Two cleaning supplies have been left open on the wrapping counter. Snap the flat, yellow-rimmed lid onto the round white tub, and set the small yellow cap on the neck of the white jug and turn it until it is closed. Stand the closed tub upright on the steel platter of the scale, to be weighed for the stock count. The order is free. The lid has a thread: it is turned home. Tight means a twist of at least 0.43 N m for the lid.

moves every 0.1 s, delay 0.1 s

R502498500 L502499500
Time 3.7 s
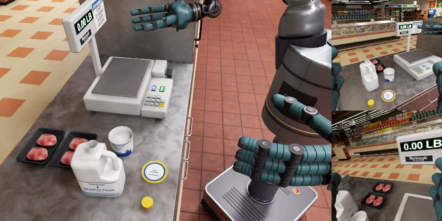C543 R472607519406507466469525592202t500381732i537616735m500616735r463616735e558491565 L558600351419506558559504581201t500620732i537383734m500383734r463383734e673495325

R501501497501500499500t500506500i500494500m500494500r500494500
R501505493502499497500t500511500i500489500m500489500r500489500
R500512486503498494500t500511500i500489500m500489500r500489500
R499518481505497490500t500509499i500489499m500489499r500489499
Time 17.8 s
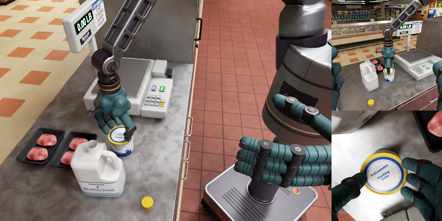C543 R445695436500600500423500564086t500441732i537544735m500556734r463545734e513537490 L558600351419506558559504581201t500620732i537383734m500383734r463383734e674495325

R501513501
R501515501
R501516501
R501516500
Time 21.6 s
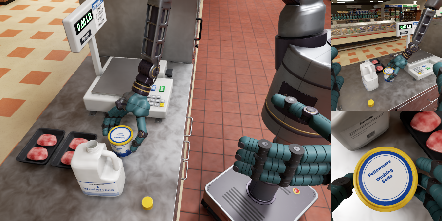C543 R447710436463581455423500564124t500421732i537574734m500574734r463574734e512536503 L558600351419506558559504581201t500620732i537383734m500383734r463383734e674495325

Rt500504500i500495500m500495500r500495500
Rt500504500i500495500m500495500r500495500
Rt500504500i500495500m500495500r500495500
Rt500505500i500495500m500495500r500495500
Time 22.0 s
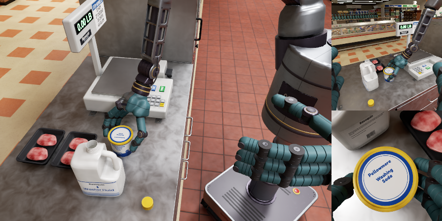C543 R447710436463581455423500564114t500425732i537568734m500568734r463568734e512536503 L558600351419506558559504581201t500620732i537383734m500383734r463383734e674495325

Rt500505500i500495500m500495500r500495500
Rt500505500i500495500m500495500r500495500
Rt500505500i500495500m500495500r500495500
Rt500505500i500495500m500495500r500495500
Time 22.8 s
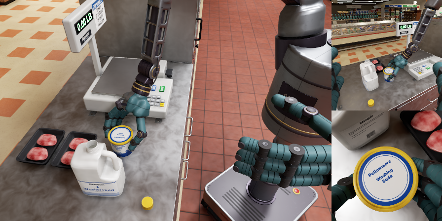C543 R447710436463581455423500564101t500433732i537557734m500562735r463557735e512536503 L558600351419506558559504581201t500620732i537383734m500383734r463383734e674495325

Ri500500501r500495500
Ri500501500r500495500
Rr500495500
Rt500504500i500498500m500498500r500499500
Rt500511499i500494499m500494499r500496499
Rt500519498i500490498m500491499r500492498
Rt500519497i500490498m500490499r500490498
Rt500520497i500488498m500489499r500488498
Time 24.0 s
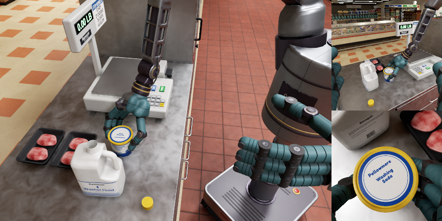C543 R448710437463581455423500564097t500434731i537554734m500560734r463551734e513536503 L558600351419506558559504581201t500620732i537383734m500383734r463383734e674495325

R497467513e506480520
R496455521500501501500e510472531
R496452530500502500500e512472540
R496453534499502500500
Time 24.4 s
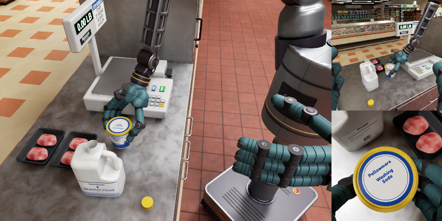C543 R446698443461581456424499565097t500434731i537554734m500560734r463551734e515528508 L558600351419506559559504581201t500620732i537383734m500383734r463383734e674495326

R494457539499502500500
R494461541499503500500
R495464544499503500500e519490560
R496466544499502500500e521496566
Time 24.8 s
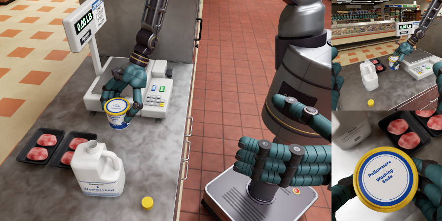C543 R443683459460581458427499568097t500434731i537554734m500560734r463551734e522515524 L558600351419506558559504581201t500620732i537383734m500383734r463383734e674495325

R497472542499502500500e520501560
R498478534498502500500
R500483530498502500500
R499484532499502501500
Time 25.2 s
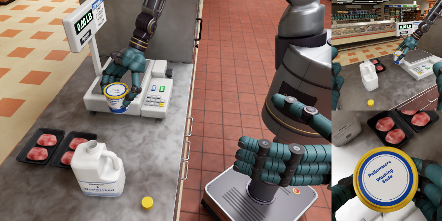C543 R442674475459582460430500571097t500434731i537554734m500560734r463551734e530512546 L558600351419506558559504581201t500620732i537383734m500383734r463383734e674495325

R499484534499502501500e522518552
R500485537498502501500e523519550
R501487542498502500500e526522551
R500487547498502501500e529524551
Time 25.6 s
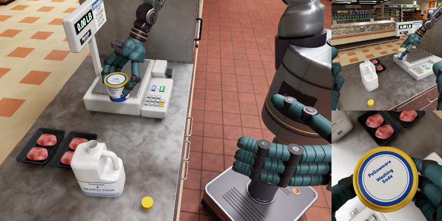C543 R440669490458582461432500573097t500434731i537554734m500560734r463551734e540516565 L557600351419506559559504581201t500620732i537383734m500383734r463383734e674495325

R500490552499503501500e530527549
R500493553499503501500e531530547
R499496553499503501500e530533543
R498498553498504501500e528532537
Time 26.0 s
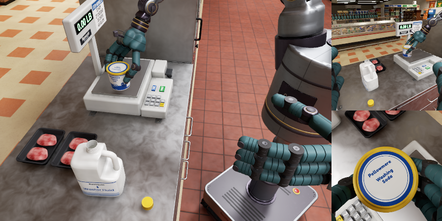C543 R439667514456582463435500576097t500434731i537554734m500560734r463551734e555527589 L558600351419506558559504581201t500620732i537383734m500383734r463383734e674495325

R498501551498504501500
R498503548499503501500
R498504539500502501500
R498504528500503501500
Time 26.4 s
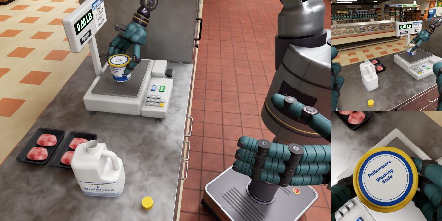C543 R437669532455581464438500578097t500434731i537554734m500560734r463551734e563536598 L558600351419506558559504581201t500620732i537383734m500383734r463383734e674495325

R500503515
R501502506
R502499502
hold
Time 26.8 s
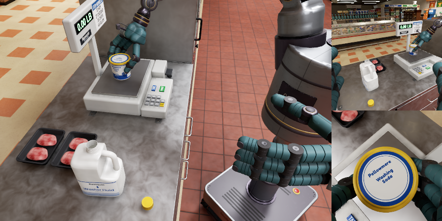C543 R436672539454581464439501579097t500434731i537554734m500560734r463551734e567542602 L557600351419506558559504581201t500620732i537383734m500383734r463383734e674495325

hold
hold
hold
hold
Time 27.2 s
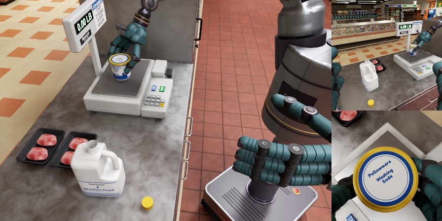C543 R437672539454581465440500580097t500434731i537554734m500560734r463551734e566541601 L558600351419506558559504581201t500620732i537383734m500383734r463383734e674495325

R502495498
R502494498
R502494498
hold
hold
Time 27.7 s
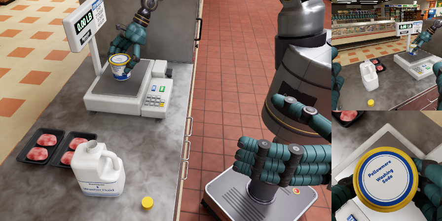C543 R436671538454581465440500580097t500434731i537554734m500560734r463551734e566540601 L558600351419506558559504581201t500620732i537383734m500383734r463383734e674495325

R502497500
R502501500
R502507500
R503510500
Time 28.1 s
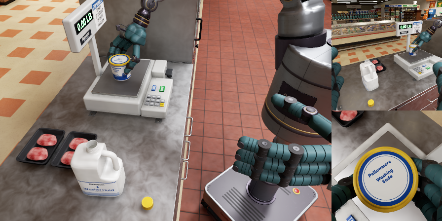C543 R436673538454581465439500580097t500434731i537554734m500560734r463551734e566541601 L558600351419506558559504581201t500620732i537383734m500383734r463383734e674495325

R503510500
R503507500500500501500e494508498
R502505500e494504497
R502503500
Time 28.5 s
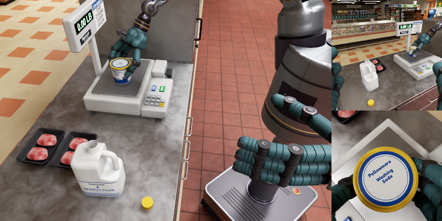C543 R436679538454581464439500579097t500434731i537554734m500560734r463551734e565545601 L557600351419506558559504581201t500620732i537383734m500383734r463383734e674495325

R502502500
hold
hold
hold
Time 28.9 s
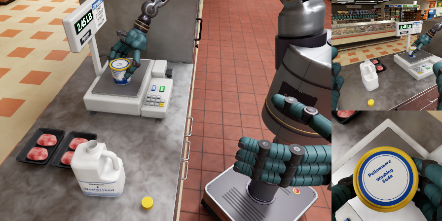C543 R436679538453581464439500579097t500434731i537554734m500560734r463551734e564546601 L558600351419506558559504581201t500620732i537383734m500383734r463383734e674495325

R504503501t500514500i500496501m500493500r500495500
Rt500502504i500522505m500509504r500521505
Rt500473507i500570496m500529505r500571497
Rt500452502i500594480m500549501r500595482
Rt500450497i500582469m500540498r500578475
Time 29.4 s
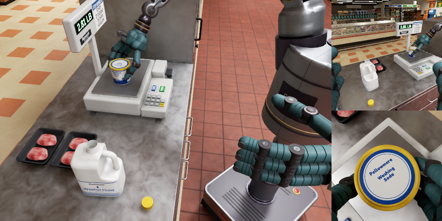C543 R437680538453581465439500580112t500431735i537580739m500571738r463576740e564546601 L558600351419506558559504581201t500620732i537383734m500383734r463383734e674495325

Rt500471495i500537481m500524496r500541480
Rt500486496i500518486m500512497r500523483
Rt500493498i500509493
hold
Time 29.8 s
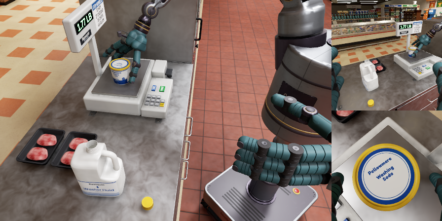C543 R436680538453581464439500580201t500385733i537659711m500614736r463659711e564546601 L558600351419506558559504581201t500620732i537383734m500383734r463383734e674495325

R501498500t500495498
Rt500501499m500499499
R504491501t500508500m500493500
R507481502t500512500m500489500
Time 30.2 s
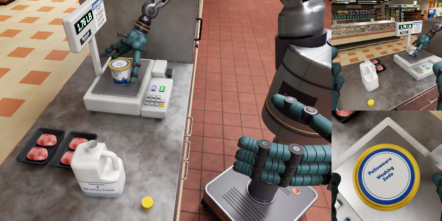C543 R436680538453581464439500580202t500381732i537664706m500616735r463664706e564546601 L558600351419506558559504581201t500620732i537383734m500383734r463383734e674495325

R512467503t500511500m500489500
R518456502t500509499m500490499
R524450499t500507499m500490499
R528448495t500506500m500489500e523458499
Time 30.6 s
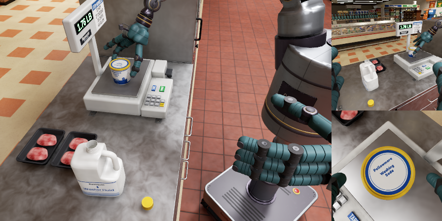C543 R440669539453581465440499580180t500394732i537664707m500602735r463664706e569536602 L558600351419506558559504581201t500620732i537383734m500383734r463383734e674495325

R530450488t500506500m500488500e522457495
R531453482500498498500t500507500m500488500e521459493
R533458475500496498500t500508500m500488500
R532460470500494498500t500508500m500488500
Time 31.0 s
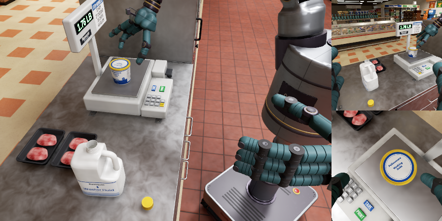C543 R452650536453581466440499580158t500402732i537664707m500588735r463664706e579515599 L558600351419506558559504581201t500620732i537383734m500383734r463383734e674495325

R532464465499491498500t500508500m500488500
R530466461499489498500t500509500m500488500
R529470458499488498500t500509500m500488500e510496502
R527472455499487498500t500510500m500488500e505496500
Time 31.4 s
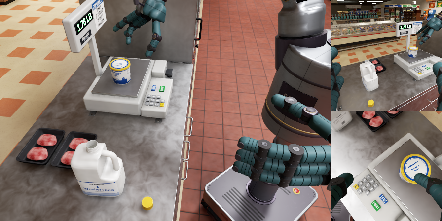C543 R465635522457583463433498574134t500411732i537664707m500573734r463664706e587503596 L558600351419506559559504581201t500620732i537383734m500383734r463383734e673495325

R526475452499487498500t500510500m500488500e500499499
R524477450499487499500t500510500m500488500e496501499
R523479449499487499500t500510500m500488500e491501497
R521481447499488499500t500510500m500488500e486501495
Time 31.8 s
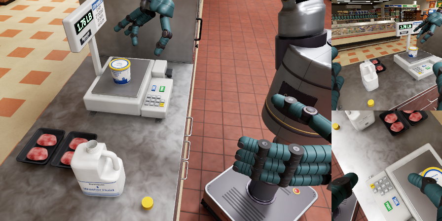C543 R476626503465583458422499562109t500422732i537664707m500559735r463664706e588497593 L558600351419506558559504581201t500620732i537383734m500383734r463383734e673495325

R520483446499488499500t500510500m500495500e481502492
R518484445499488499500t500511500m500495500e478503491
R517486445499488499500t500511500m500496500e475504489
R516487445500488499500t500512500e471505486
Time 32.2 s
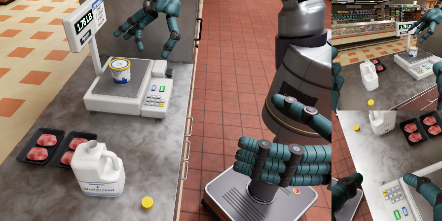C543 R484619482473584453413499548088t500433732i537664707m500549735r463664706e583495588 L558600351419506558559504581201t500620732i537383734m500383734r463383734e673495325

R514489444500488499500t500512500m500498500e467506484
R513490444500488500500t500512500e465507482
R512492444499488500500t500503499i500499501m500494499r500498502e463509480
R511493444499489500500t500502500i500499500m500499500r500499500e462510477
